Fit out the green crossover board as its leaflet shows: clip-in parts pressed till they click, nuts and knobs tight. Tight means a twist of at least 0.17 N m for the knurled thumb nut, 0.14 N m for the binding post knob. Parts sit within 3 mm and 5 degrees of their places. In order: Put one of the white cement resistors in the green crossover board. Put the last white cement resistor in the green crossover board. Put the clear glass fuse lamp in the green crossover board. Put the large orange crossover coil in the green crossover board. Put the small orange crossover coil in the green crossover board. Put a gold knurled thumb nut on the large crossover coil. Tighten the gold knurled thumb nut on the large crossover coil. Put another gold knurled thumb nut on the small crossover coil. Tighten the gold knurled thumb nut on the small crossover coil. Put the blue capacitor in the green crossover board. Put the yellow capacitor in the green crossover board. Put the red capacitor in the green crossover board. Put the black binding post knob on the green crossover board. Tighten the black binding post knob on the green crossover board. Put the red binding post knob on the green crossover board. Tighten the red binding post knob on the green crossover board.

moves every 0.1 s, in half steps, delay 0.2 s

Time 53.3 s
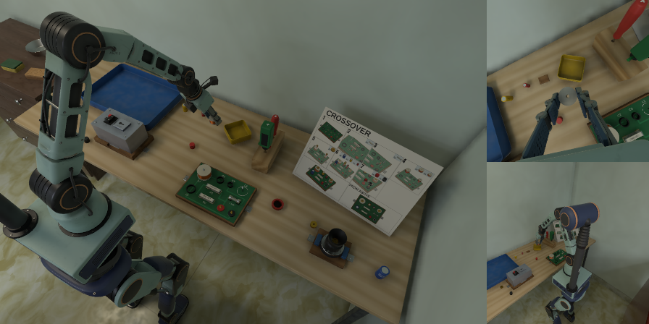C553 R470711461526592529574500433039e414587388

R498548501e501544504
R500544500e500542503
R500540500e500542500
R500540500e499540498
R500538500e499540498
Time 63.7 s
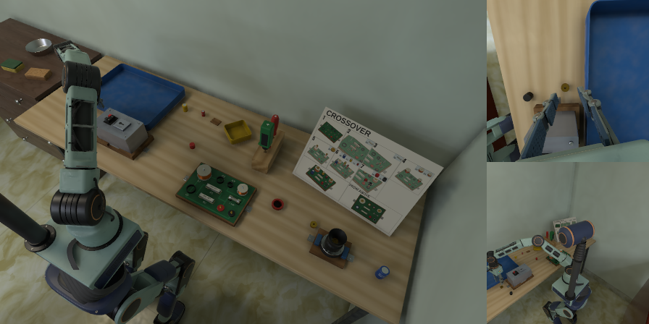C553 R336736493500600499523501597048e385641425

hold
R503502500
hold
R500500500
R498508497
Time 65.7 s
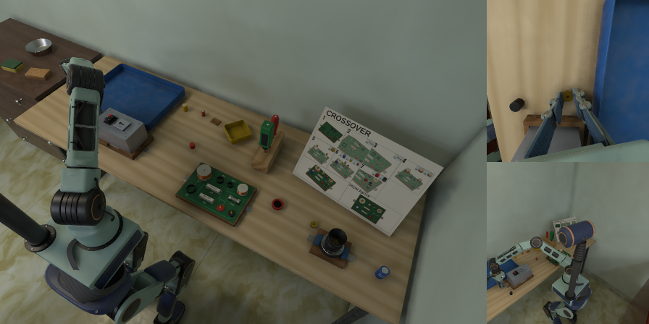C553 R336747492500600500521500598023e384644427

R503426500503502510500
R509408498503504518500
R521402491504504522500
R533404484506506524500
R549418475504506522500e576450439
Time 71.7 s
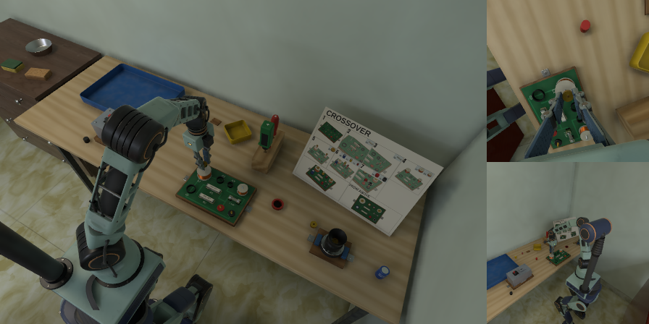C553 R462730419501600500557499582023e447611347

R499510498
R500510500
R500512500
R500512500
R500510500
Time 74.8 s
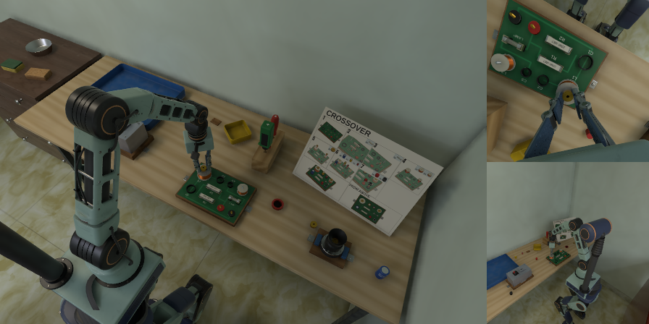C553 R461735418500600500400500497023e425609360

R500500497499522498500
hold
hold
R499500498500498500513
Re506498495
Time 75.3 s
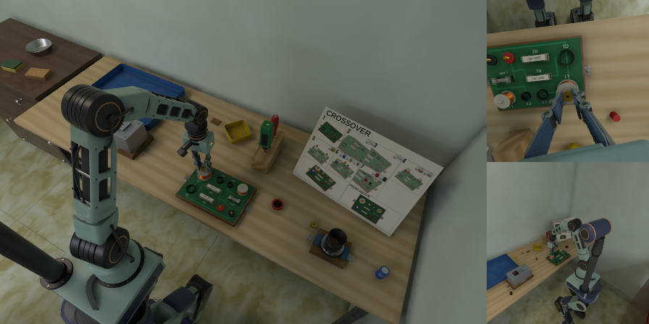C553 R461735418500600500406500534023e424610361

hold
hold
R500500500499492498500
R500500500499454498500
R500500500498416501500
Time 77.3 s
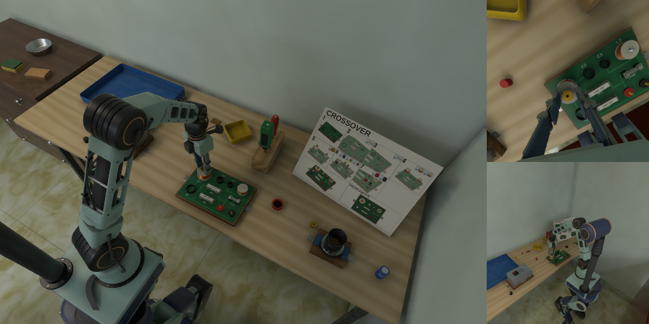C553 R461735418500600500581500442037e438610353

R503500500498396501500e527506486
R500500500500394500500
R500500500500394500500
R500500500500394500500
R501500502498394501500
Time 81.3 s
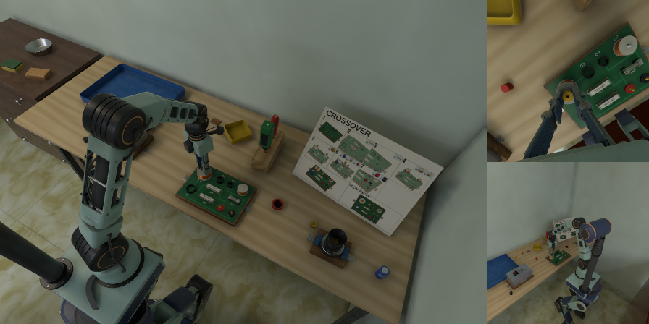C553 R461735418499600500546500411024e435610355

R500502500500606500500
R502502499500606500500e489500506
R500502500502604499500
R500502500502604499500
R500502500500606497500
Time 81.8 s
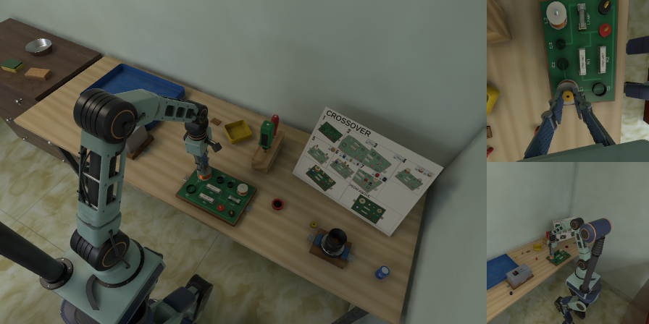C553 R461735418500600500450500414024e430610358

R500502500500604497500
R500502500502604499500
R500502500502604499500
R500502500499598498500
R500502500499562498500
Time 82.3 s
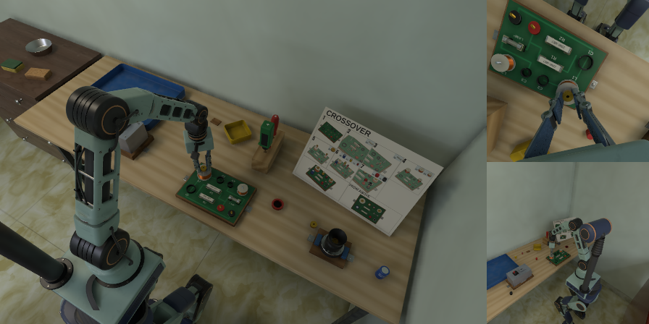C553 R461735418500600500400500497024e425610360

hold
hold
hold
R500500500500500500512
hold
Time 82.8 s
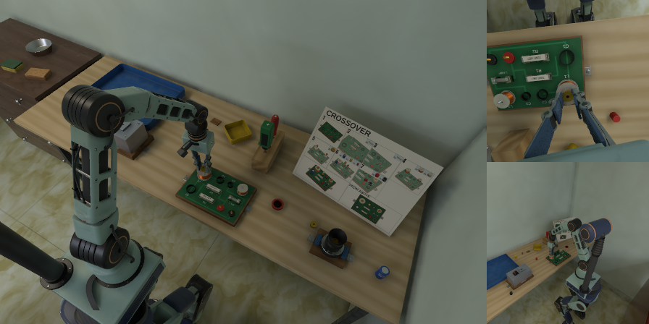C553 R461735418500600500406500534024e424610361

hold
R500500500
R500500500500476500500
R500500500500432500500
R500500500500404500500
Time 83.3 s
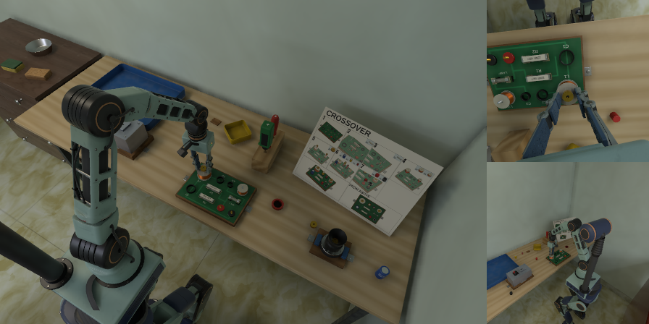C553 R461735418500600500405500531036e424610361

R500500500500396500500e523498487
R500500500500394500500
R502500499498398501500
R500500500498396501500
R500500500500394500500
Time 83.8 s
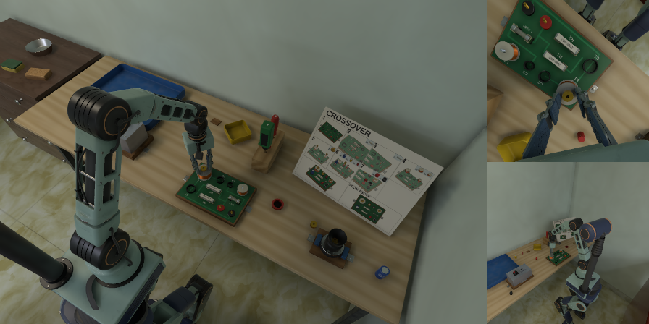C553 R461735418500600500417500444036e429609358

R500500500500396500500
R500500500498396501500
R500500500498394501500
R500500500498394501500
R500500500498394501500
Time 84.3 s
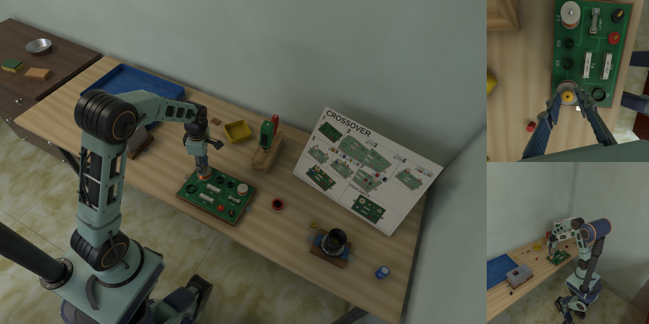C553 R461735418500600500504500400036e433610356

R500500500498396501500e525504486
R500500500500396500500
R502500499500396500500
R500500500498396501500
R500500500498394501500
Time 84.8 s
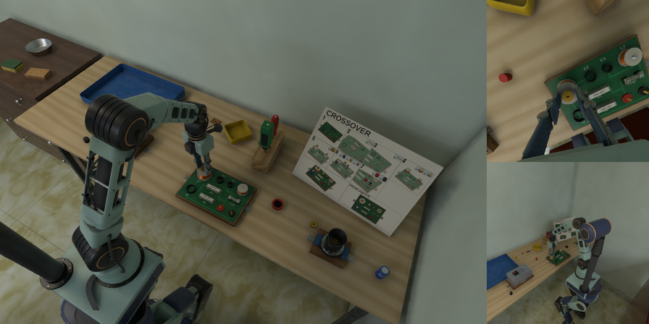C553 R461735418501600500586500450036e439610352

R500500500498394501500
R499500498498396501500
R500500500498394501500e532508486
R500500500500396500500
R500502500500396500500
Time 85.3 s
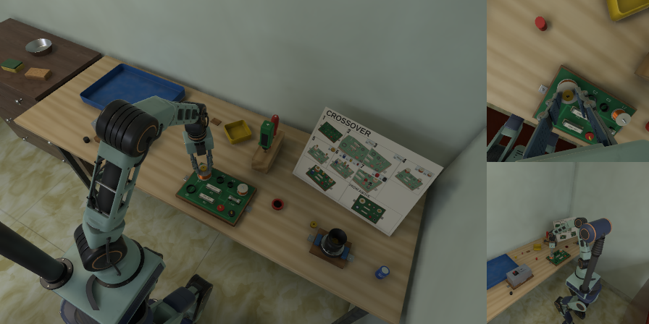C553 R461735418500600500588500547036e446612349

R498502501498394501500
R500500500498396501500
R500500500498396501500
R500500500498396501500e538518483
R501500502500396500500
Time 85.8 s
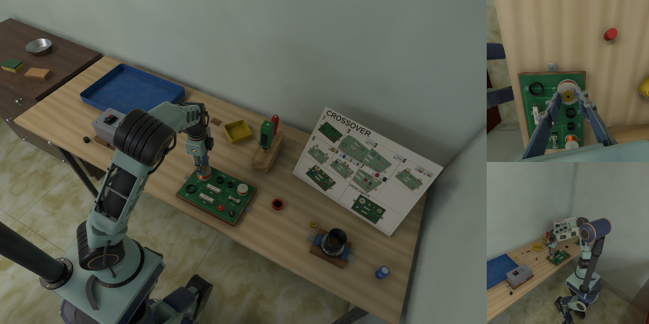C553 R461735418500600500507500600036e454615346

R500500500500420500500
R500500500500464500500
R500500500
hold
R500500500501502502464
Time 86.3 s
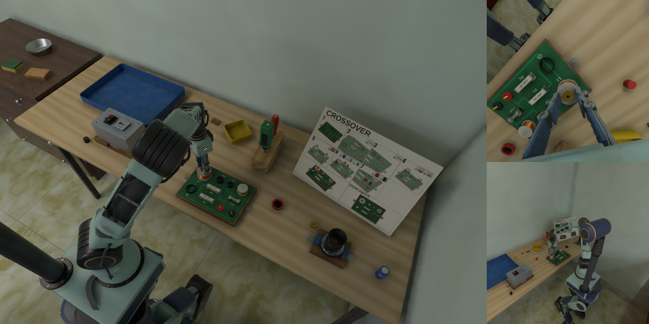C553 R461735418501600500443500582036e460618343

hold
R500500500500500500500
hold
hold
hold
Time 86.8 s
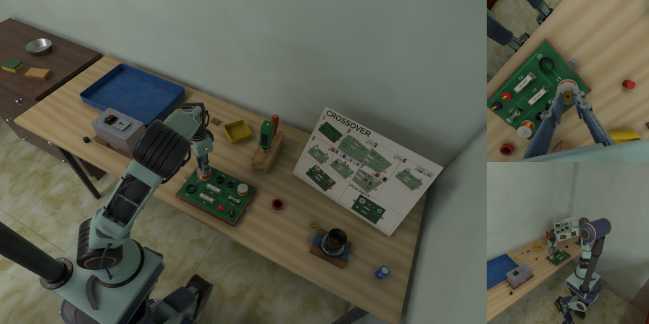C553 R461735418500600501444500583024e460618343

R499500498500524500500
R499500498500568500500
R499500498500596500500
R499500498500604500500
R499500498500604500500
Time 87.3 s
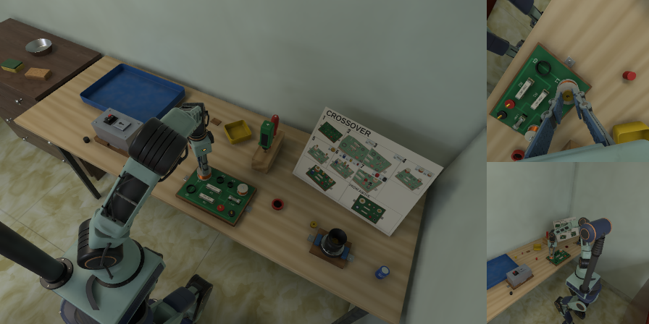C553 R461735418500600501475500597024e455616345

R499500498500608500500
R499500498500606500500
R500500500500606500500e476492511
R500500500502606499500
R500500500500604497500
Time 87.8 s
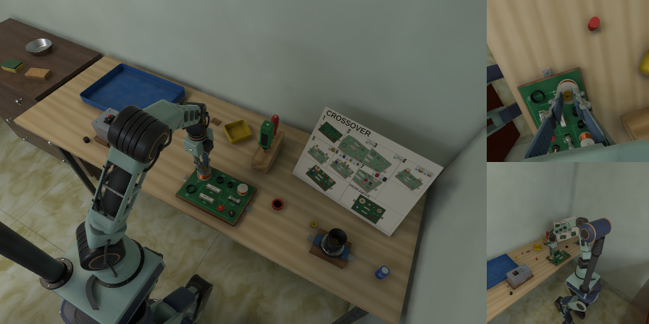C553 R461735418500600500568500573024e447612349

R500500500499604498500
R500500500502604499500
R500500500502606499500
R500502500500604497500
R500502500499606498500
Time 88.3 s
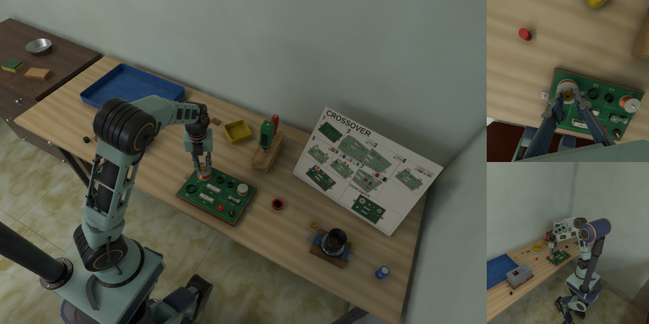C553 R461735418500600501598501482024e440611352

R500502500500604500500
R502502499502604499500
R502502499502606499500e486498508
R502502499500606500500
R502502499500604500500
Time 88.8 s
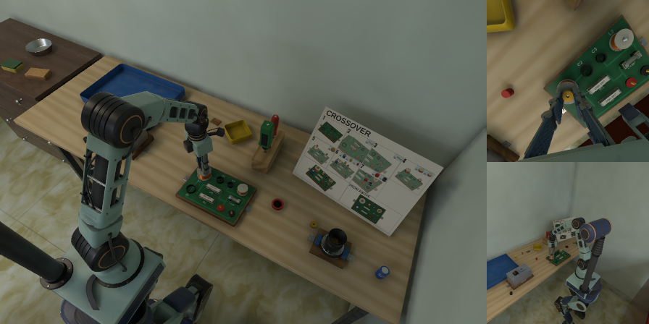C553 R461735418500600500537500407024e434610355

R502502499500606497500
R502502499500606497500
R502502499502606499500
R502502499502604499500
R502502499500606497500
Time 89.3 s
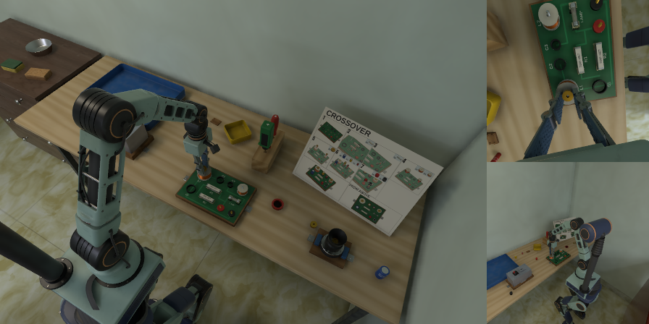C553 R461735418500600500441500419024e429609358

R502502499499606498500e488500507
R500502497502604499500
R500502497502604499500
R500502497499580498500
R499502498497538500500
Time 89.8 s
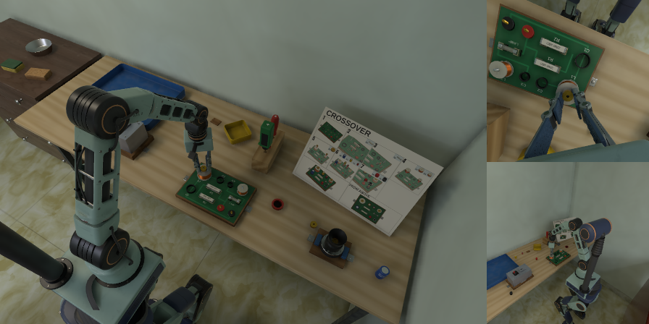C553 R461735418500600501400500507024e425609360

hold
hold
R499502498499498498512
hold
R500500500
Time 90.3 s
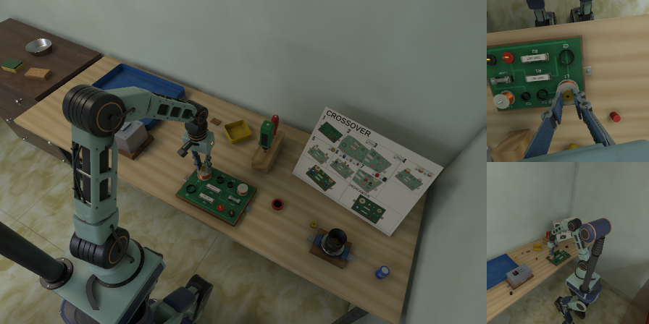C553 R461735418500600500406500534024e424610361

R501500502500500500500
R501500502500492500500
R500500500500454500500
R500500500498416501500
R500500500498398501500
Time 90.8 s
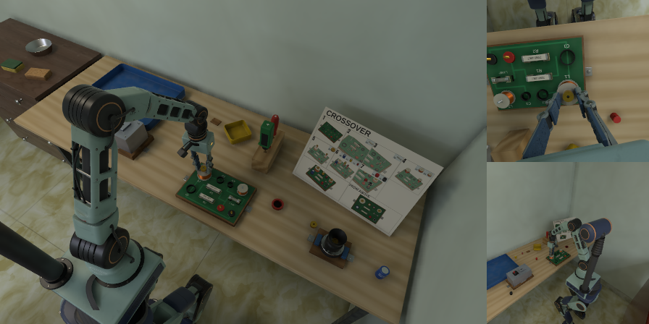C553 R461735418500600500404500527036e425610361

R500500500500396500500
R500498500500394500500
R500498500498394501500
R500500500498394501500
R500500500500396503500
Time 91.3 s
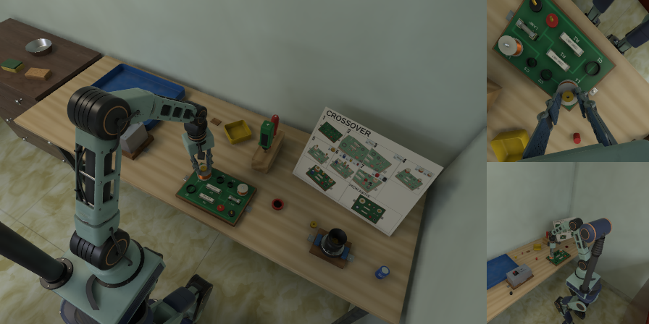C553 R461735418501600500424500435036e429609358

R500500500500396503500e525502486
R502500499500396500500
R502500499500396500500
R498500501498396501500
R500502500498394501500
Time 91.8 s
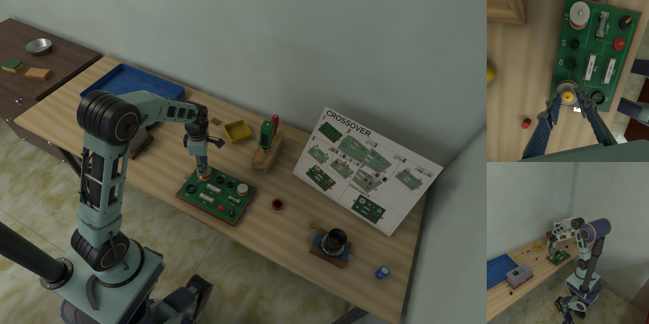C553 R461735418500600500514500401036e434610355

R500500500498396501500
R500500500500396500500
R500500500500394500500e525504486
R500500500498394501500
R500500500498396501500
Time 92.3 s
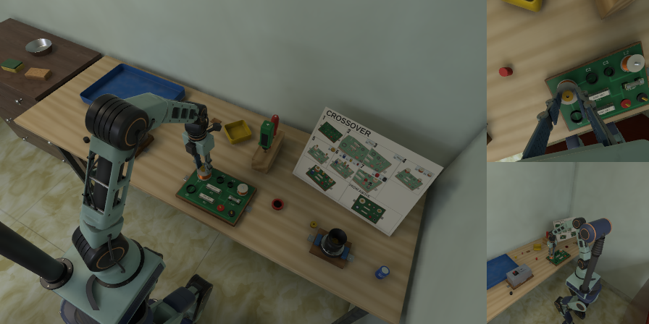C553 R461735418500600500591500459036e440611352

R500500500498394501500
R500500500500396500500
R500500500500396500500
R500500500498396501500
R500500500498394501500e536512485
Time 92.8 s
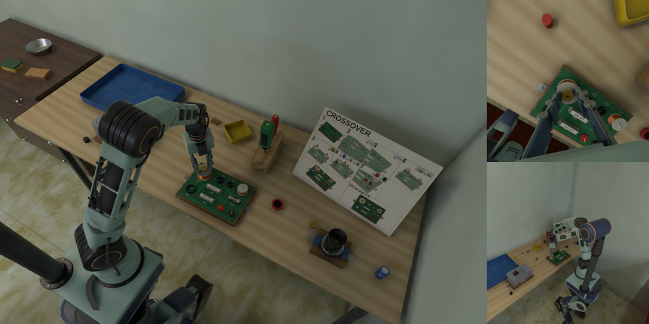C553 R461735418500600500583500555036e446612349

R500500500500394500500
R500502500500396500500
R500502500498398501500
R500500500498398501500
R500500500500402500500
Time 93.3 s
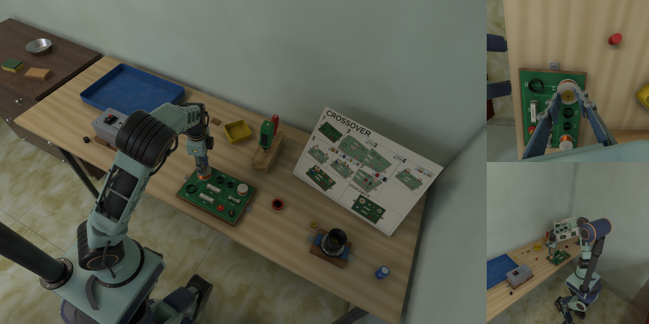C553 R461735418500600500498500600036e455616345

R500500500500438500500
hold
R500500500
R499500498500500500464
hold
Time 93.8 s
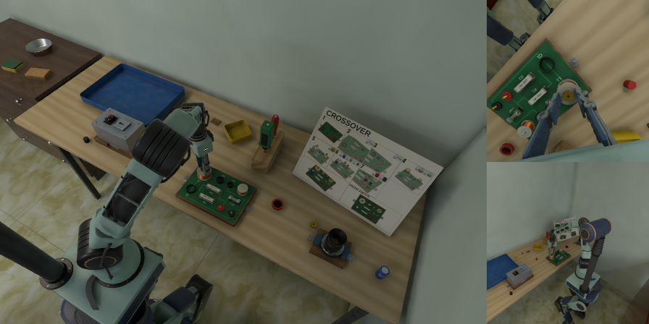C553 R461735418500600500444500583036e459618343

hold
hold
hold
hold
R502500499500508500500
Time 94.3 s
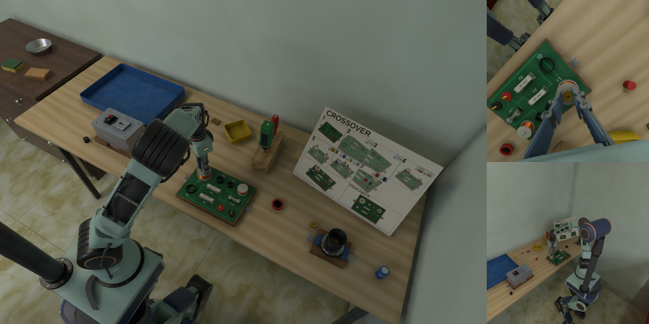C553 R461735418500600500443500582024e459618343

R502500499500546500500
R502500499500586500500e476488511
R502500499500602500500
R502500499500606500500
R502500499502608499500
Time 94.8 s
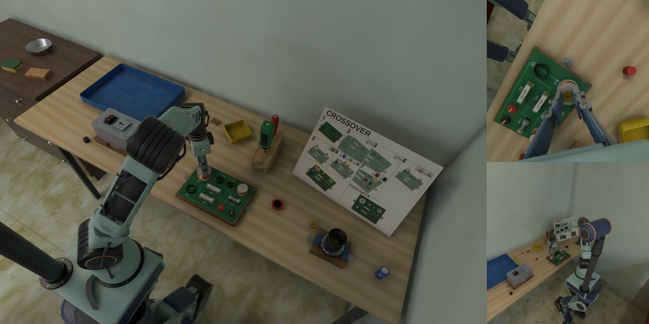C553 R461735418500600500483500599024e455616345

R502500499500606497500
R502500499499606498500
R502500499500606500500
R502500499502606499500
R500500497500606497500
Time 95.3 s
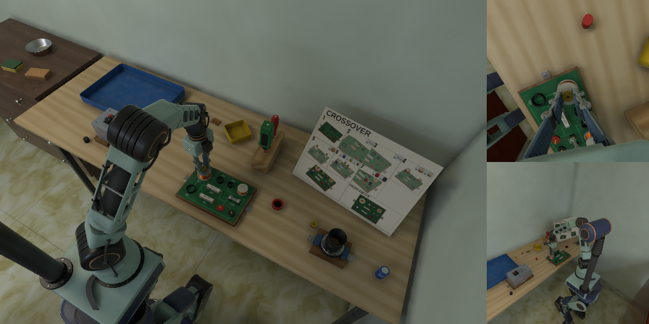C553 R461735418500600500575500566024e446612350

R500500497499606498500
R500500497499604498500
R500500497500606500500e482496509
R500500497502606499500
R500500497499606498500
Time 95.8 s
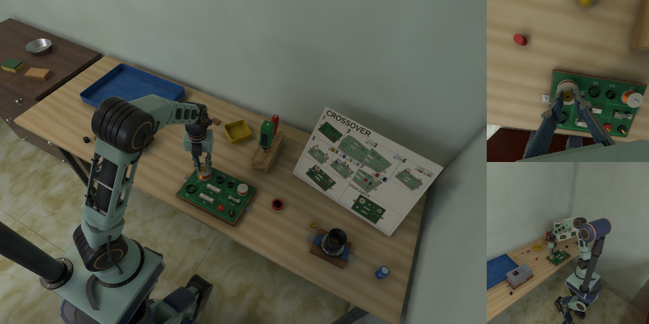C553 R461735418500600500596500472024e440611353

R499500498499604498500
R499500498500606500500
R499500498500606500500
R499500498500606500500
R499500498499606498500
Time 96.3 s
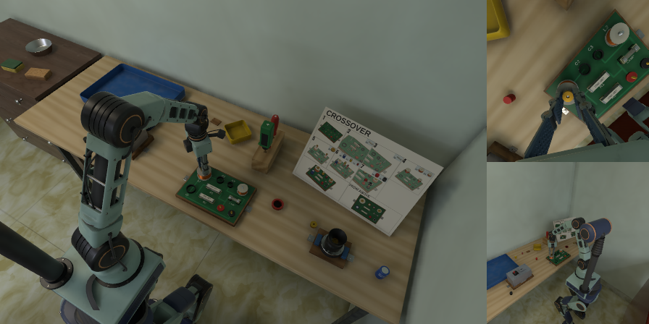C553 R461735418500600500528500404024e434610356

R500500500499606498500e486500508
R500500500502606499500
R500500500502604499500
R500500500502606499500
R500500500502604499500
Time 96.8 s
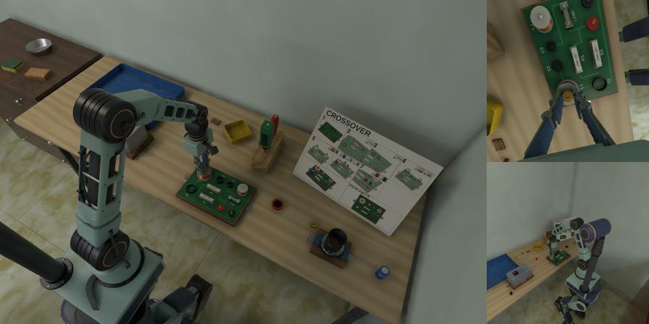C553 R461735418500600500433500426024e429610358

R500500500500604497500
R500500500500606497500
R500500500500600497500
R500500500500560500500
R500500500500520500500
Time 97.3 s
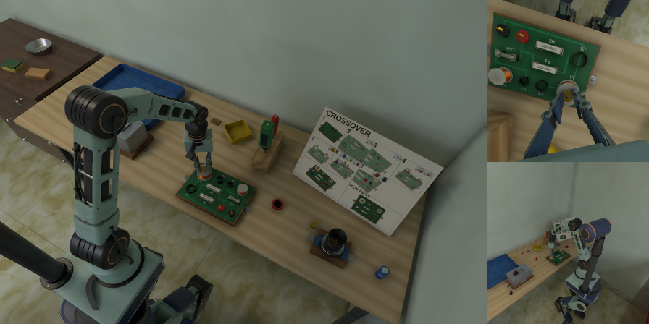C553 R461735418500600500401500517024e424610361

hold
hold
R500500500500498500512
hold
hold
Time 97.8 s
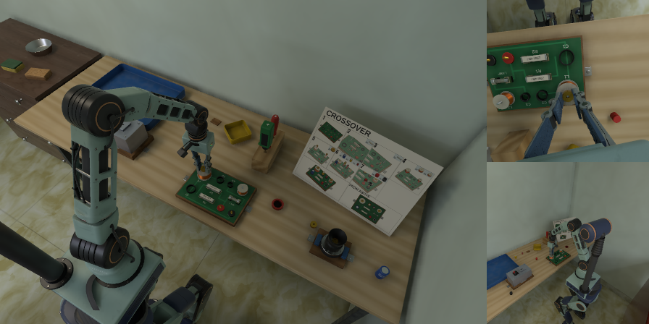C553 R461735418500600500406499534024e424610362

hold
R500500500499492498500
R500500500500456500500
R500500500500416500500
R502500499500398500500
